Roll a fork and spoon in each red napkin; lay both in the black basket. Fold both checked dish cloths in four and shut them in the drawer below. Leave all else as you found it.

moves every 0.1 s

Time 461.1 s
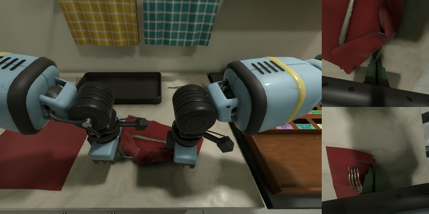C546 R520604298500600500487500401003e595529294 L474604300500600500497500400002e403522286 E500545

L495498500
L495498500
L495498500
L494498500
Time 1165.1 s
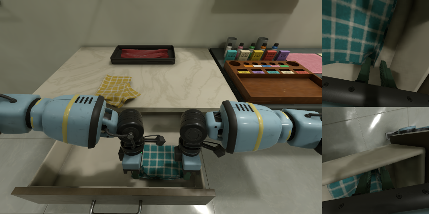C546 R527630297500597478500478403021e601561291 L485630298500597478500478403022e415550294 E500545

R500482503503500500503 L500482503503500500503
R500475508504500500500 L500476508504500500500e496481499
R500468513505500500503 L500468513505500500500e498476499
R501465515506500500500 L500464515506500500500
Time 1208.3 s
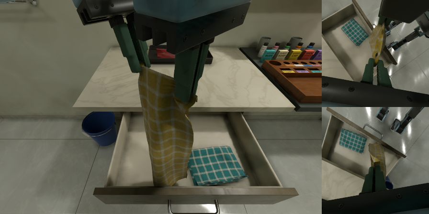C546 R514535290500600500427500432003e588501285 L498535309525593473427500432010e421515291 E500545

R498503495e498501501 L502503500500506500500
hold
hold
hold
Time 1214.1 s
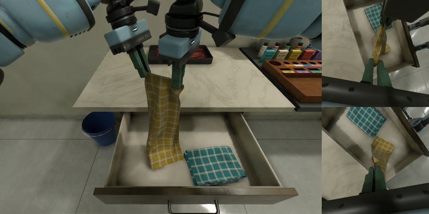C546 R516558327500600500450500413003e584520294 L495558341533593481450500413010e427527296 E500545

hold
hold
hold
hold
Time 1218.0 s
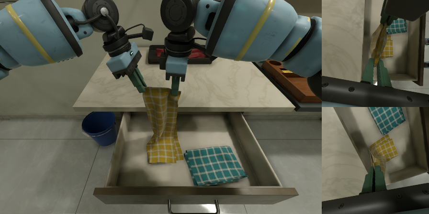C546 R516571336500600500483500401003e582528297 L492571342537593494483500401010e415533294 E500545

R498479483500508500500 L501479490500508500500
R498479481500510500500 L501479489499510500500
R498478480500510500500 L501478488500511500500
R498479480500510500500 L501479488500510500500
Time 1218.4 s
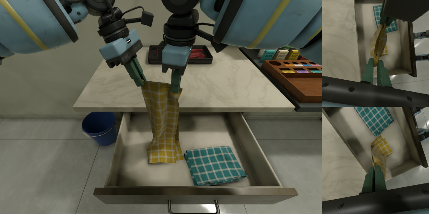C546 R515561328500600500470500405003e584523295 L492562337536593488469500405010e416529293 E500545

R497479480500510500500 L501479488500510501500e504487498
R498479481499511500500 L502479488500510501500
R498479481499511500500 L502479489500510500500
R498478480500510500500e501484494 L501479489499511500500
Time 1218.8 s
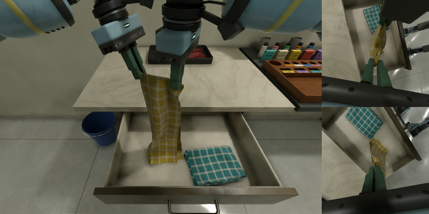C546 R514552320500600500455500411003e585517293 L493552332533593483455500411010e418524293 E500545

R498481480500509500500e501482493 L501481487499510500500
R498484480499509500500e501488495 L502483486499509500500
R497485480499509500500e502490495 L502485486499509501500
R497485481499508501500 L502485486499508501500
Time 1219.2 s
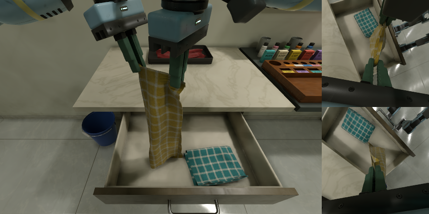C546 R513544311500600500443499418003e585511291 L493545326530593477443499418010e421521293 E500545

R497484480499508501500 L503484485499508501500
R498484480499509501500 L503484485499509501500
R498484480499509501500 L502485486499509501500
R498486481498508501500 L502486487499508501500
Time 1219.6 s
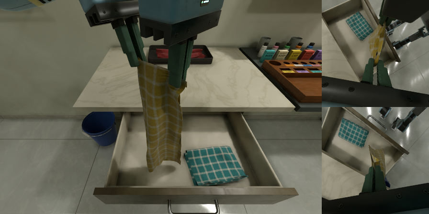C546 R512537302498600498432497426003e586506288 L495538320526593473433497426010e424517292 E500545

R498491484499505500500 L502492488499506501500e502492497
R499498487499503500500 L501498489499503500500e496493496
R499501488499503501500 L500501489499502500500e494494496
R500501489499503501500 L501501490499502501500e497495497
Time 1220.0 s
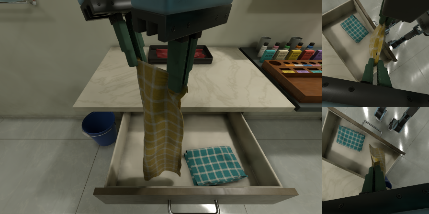C546 R512535296497600497428496431003e586504287 L495536314523592470428496431010e423514291 E500545

R500500489499502501500 L501501490499503501500e498497498
R500501488499502501500 L501501489
R499501488499502501500 L500501490500502501500
R499501488499502501500 L501500490500502501500
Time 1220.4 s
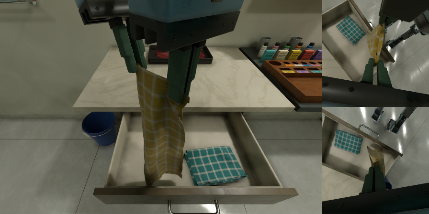C546 R511536290495600496426494433003e588504287 L496536310521593469426494433010e422513290 E500545

R500501488499502500500 L501501489499503501500
R500501489500502500500 L501501490
R499500494500502501500 L500501494
L500500498
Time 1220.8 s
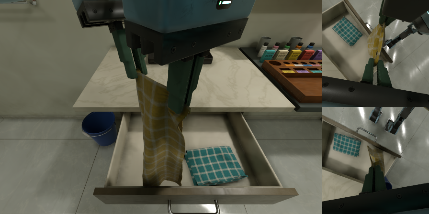C546 R511536286495600496424493436003e589503286 L496536306519593467424493435010e422513290 E500545

R500500500
hold
hold
hold
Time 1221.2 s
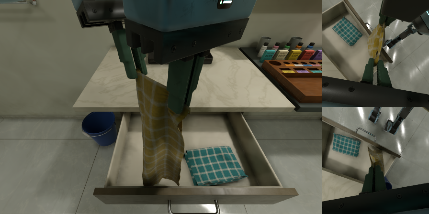C546 R511536286494600495424493436003e589503286 L496536306519592467424493435010e422513290 E500545

hold
hold
hold
hold
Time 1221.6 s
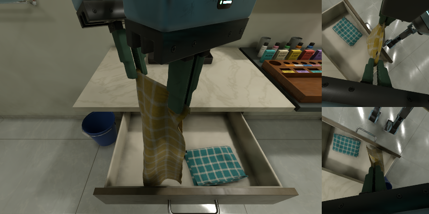C546 R511536286494600495424493436003e589503286 L496536306519592467424493435010e422513290 E500545

hold
hold
hold
hold
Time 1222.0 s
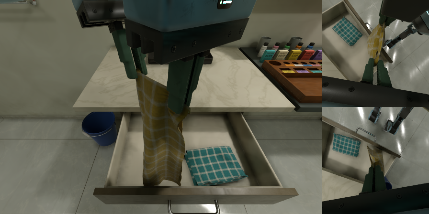C546 R511536286494600495424493436003e589503286 L496536306519592467424493435010e422513290 E500545

hold
hold
hold
hold
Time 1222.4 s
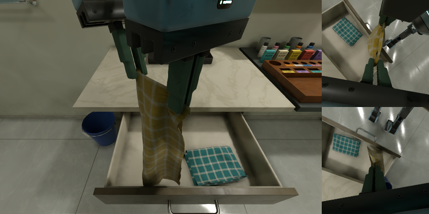C546 R511536286494600495424493436003e589503286 L496536306519592467424493435010e422513290 E500545

hold
hold
hold
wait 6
R500503500 L500503500
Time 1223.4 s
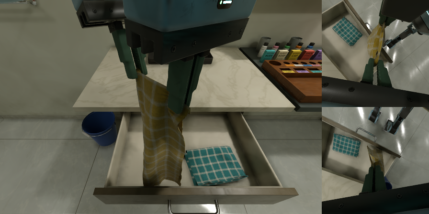C546 R511536286494600495424493436003e589503286 L496536306519592467424493435010e422513290 E500545

R500506500 L500506500
R500508500e501499499 L500508500
R500507500e501499499 L500507500
R500506500 L500507500
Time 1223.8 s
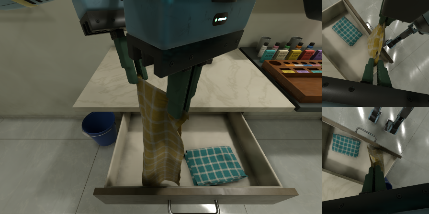C546 R511539286494600495424493436003e589504286 L496539306519592467424493435010e421515291 E500545

R500507501 L500507501
R500508507501499499500 L500508507
R500508513 L499508513501499499500
R500507516501499499500 L499507516501499498500
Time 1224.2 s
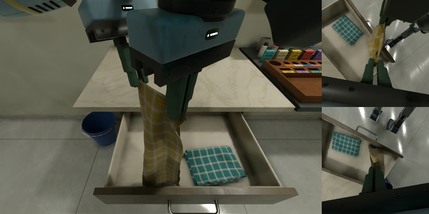C546 R511542289495600496424494435003e589506287 L496543309520593468424493435010e421517291 E500545

R500507517501498499500 L499507516501499498500
R501508517501498499500 L499508516501498499500
R501508516501499499500 L499508515501498499500
R500510515501498499500 L499510514502497499500
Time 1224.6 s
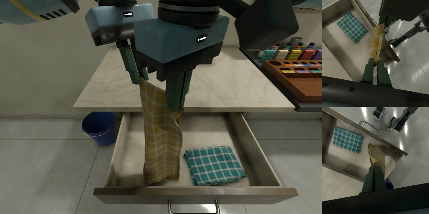C546 R511545296497600497426496433003e588509289 L495546316523592469426496433010e422519292 E500545

R500512515501496499500 L499512513502496499500
R501513515501495499500 L498513512501495499500
R502513515501495499500 L499513512501495499500e496504500
R501513515501496499500 L498513513501496499500e497503500
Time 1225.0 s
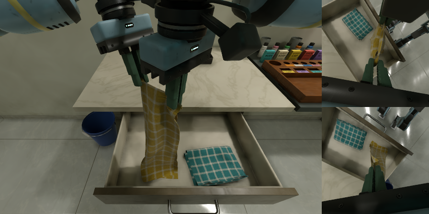C546 R512551303499600498430498428003e587513291 L495552321526593473430498428010e420522293 E500545

R501513515501496499500 L498513513501496499500
R501514515501495499500 L498514512501495499500
R501513515501495499500e500505502 L499513512501495499500
R501514515501495500500 L498513511500494500500
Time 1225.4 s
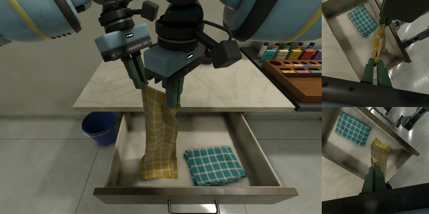C546 R512557309500600499436500423003e587516293 L494558327529593476436500424010e419525293 E500545

R502514515501494500500 L498514511500494500500
R502514515500493500500 L499515511500493500500
R502514515500493500500 L499514511500493500500
R502514515500493500500 L498513510501493500500
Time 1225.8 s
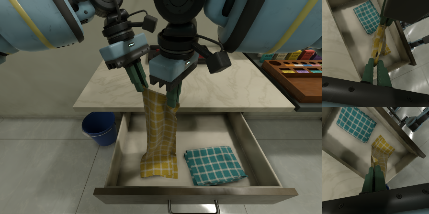C546 R513563316500600500443500417003e586520294 L493564331531593478444500417010e419528294 E500545

R502514515500493500500 L498514510501493500500
R501514515500493500500 L498514510500493500500
R501513514500494500500 L498513510500494500500
R501508509 L499508506500496500500
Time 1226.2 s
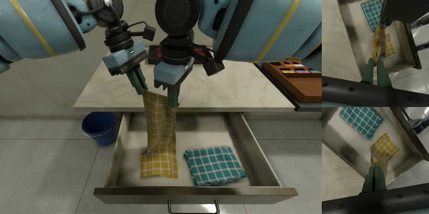C546 R514569323500600499452500412003e585525296 L492570336533593482452500412010e418531294 E500545

R501502503501499500500
L500500500
R500500499
hold
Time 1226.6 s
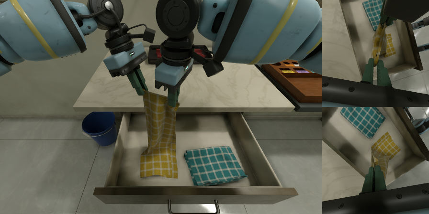C546 R514570324500600500453500412003e586525296 L492571336533593483454500411010e418531294 E500545

hold
hold
hold
hold
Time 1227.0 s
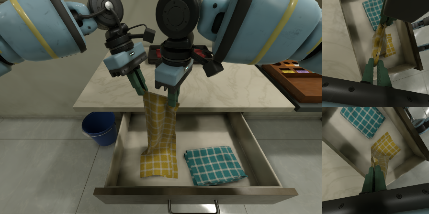C546 R514570323500600500453500412003e586525296 L492571336533593483454500411010e418531294 E500545

R498500500500505501500 L501499503500506501500
R495501499501510502500 L502499506501511501500
R495502499501512502500e500496499 L503500507502513502500
R495502499502512502500 L502500507502512502500
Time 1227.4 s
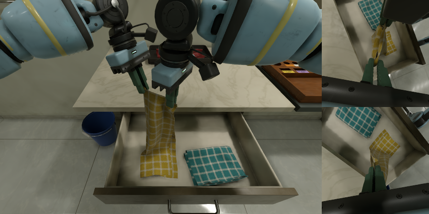C546 R512571323498600501443500418003e585525296 L493571338529594480442500418010e423531296 E500545

R495501499502513502500 L503499507501512502500
R495501499501513502500 L502500507501513502500
R495501500501512502500 L502500507502513502500
R495502500502512502500 L502500507502512502500
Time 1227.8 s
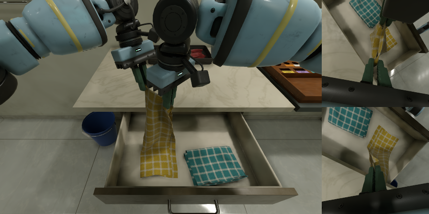C546 R510571323496600504428500431003e585524295 L494571341522595477428500431010e431530297 E500545

R496505502502509501500 L502503508502508501500
R497507505501505501500 L501506508501504501500
R498508507501503501500 L500508508501503501500
R498509507501502501500 L500508508501503501500
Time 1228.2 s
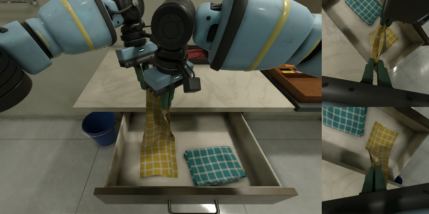C546 R509574325495600506422500438003e585526296 L494573345518595476422500438010e437531298 E500545

R498509506501503501500 L500507508501503501500
R498508507501503501500 L500507508501503500500
R498508507501503500500 L500507508501502500500
R498508506501503500500 L500507508501502501500
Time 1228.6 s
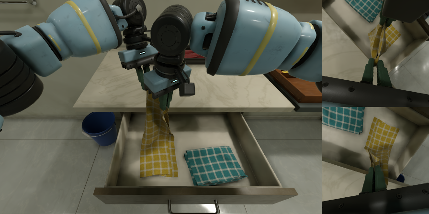C546 R508578328494600508419500441003e584528297 L494576348517596477419500441010e441532298 E500545

R499505504 L500505505
hold
L500500500
hold
hold
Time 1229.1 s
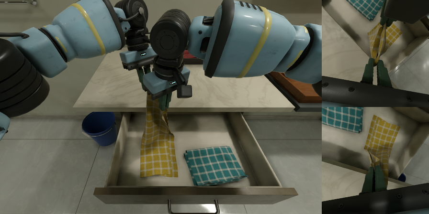C546 R507579329494599509418500442003e583529297 L494577350516596477418500442010e443533298 E500545

R500500500
hold
L500499501
hold
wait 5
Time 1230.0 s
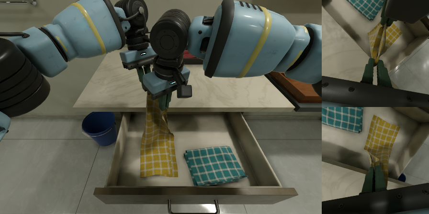C546 R507579329494599509418500442003e583529297 L494577350516596477418500442010e443533298 E500545

R501504504499496500500 L499505502500496499500
R503508508499492499500 L498509504499492499500
R504510510499490499500 L497511506499490499500
R504509511499490499500 L497510506499490499500
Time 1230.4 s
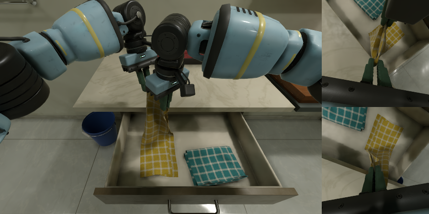C546 R509582331494600507424500435003e583531297 L493580351519596478425500434010e442535299 E500545

R504509511499490499500 L496510505499490499500
R503509510499490499500e497503501 L497511505499490499500
R503508509499490499500 L498510503499491499500
R503506507499491499500 L499507501499491499500
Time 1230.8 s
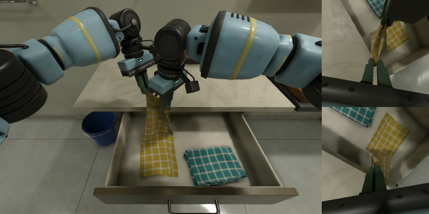C546 R510585336495600504435500424003e582532298 L492584353523595480435500424010e439537299 E500545

R504506507500491499500 L498506501499491499500
R504506507500491499500 L498508501500491499500
R503507507499491499500 L499508500500491499500
R503507507499491499500 L498507501499491499500
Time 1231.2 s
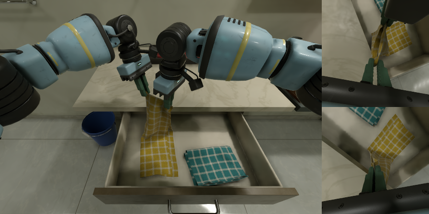C546 R512588339496600503446500416003e581534298 L491587353527595483446500416010e434539299 E500545

R503506507500491499500 L498507501499491499500
R503505507500491499500 L499506501499491499500e492500499
R502503504 L499504500500495499500
hold
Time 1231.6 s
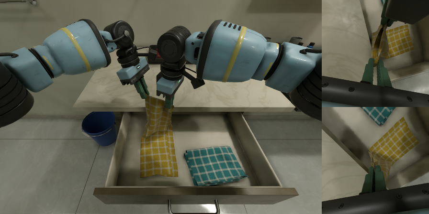C546 R513590341497600502456500410003e580536298 L491590354531594485456500410010e431540298 E500545

R500501500
hold
hold
hold
hold
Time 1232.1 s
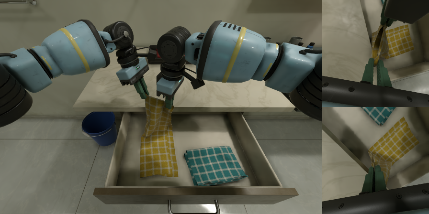C546 R513590342497600502456500410003e580536299 L491590354531594485456500410010e430540298 E500545

R500502503499499500500 L500503503500499500500
R500504505 L500505505
R501506506500499500500 L500506506499499500500
R501506507500499499500 L500506505499499499500
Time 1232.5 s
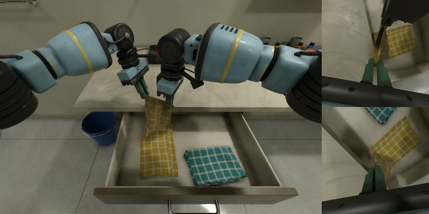C546 R513592344497600501457500410003e578537299 L491592356531594485457499410010e432541298 E500545

R501505507500498499500 L501506505500499499500
R500505506 L500506506
R500505506500499500500 L500506506500499500500
R501505506500499500500 L500506505500498500500
